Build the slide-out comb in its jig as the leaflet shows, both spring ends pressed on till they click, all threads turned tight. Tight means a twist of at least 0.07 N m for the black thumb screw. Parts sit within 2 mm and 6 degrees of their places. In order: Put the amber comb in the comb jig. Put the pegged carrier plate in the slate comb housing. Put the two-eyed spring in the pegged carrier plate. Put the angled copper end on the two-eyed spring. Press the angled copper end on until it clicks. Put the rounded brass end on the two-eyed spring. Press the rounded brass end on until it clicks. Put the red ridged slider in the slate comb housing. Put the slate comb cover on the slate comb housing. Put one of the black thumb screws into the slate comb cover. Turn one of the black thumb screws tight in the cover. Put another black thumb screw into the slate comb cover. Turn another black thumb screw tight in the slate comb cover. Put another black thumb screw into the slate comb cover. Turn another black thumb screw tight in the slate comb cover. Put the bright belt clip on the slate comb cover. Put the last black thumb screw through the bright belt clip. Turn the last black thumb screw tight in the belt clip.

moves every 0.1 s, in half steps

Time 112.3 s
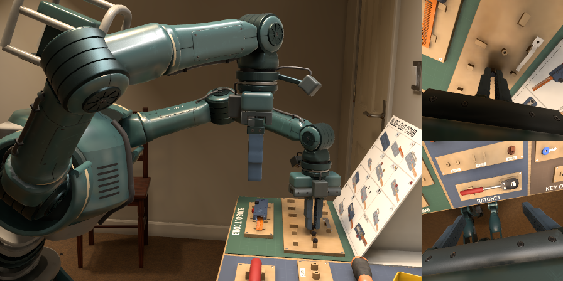C510 R519548451500600500492500400110e463507402 L563603532501600500599499514009e509537586

L500482502498492500500
L497464503498476500500
L491458512500442500500e487470511
L482466522500412500500e483466518
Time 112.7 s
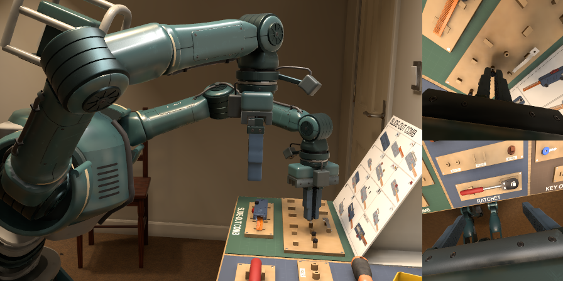C510 R519548451500600500492500400110e463507402 L562596534501600500591499541009e508533587

L477478534500394500500e478470532
L474488539498390501500e476476537
L471496540498390501500e474478539
L469500542500390502500e472478536
